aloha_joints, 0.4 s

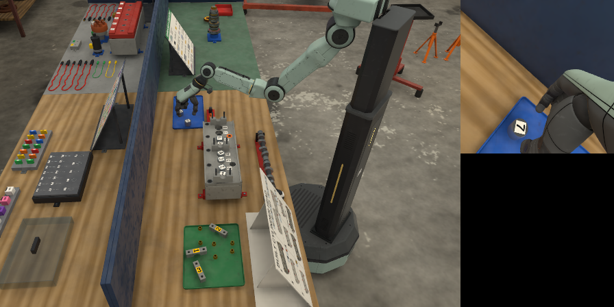R joints -23 31 75 16 -72 -26, 677 336 70, 0 0 -100, 65 76 0, 34, tips 19 19 149, 20 93 150, 7 52 90, -14 48 80. Torso joints 677. Base. Camera -453 1496 1247, 44 -60 -67, -80 -60 2
[-0.408, 0.538, 1.310, 0.281, -1.265, -0.456, 0.30, 0.019, 0.019, 0.149, 0.020, 0.093, 0.150, 0.007, 0.052, 0.090, -0.014, 0.048, 0.080, 0.677, 0.000, 0.000, 0.000]

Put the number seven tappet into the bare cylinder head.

[-0.425, 0.513, 1.272, 0.278, -1.200, -0.458, 0.23, 0.020, 0.024, 0.149, 0.020, 0.087, 0.150, 0.008, 0.052, 0.089, -0.013, 0.048, 0.080, 0.677, 0.000, 0.000, 0.000]
